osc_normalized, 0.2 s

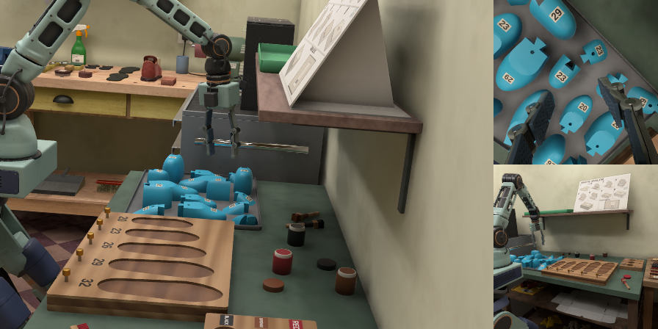R 551 166 153, 12 4 -99, 86 -51 9, 65. Base. Camera 593 -1533 573, 2 97 -26, 100 0 8

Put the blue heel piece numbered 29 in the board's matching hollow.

[0.148, 0.259, -0.095, -0.024, -0.050, 0.320, 0.06, 0.000, 0.000, 0.000]
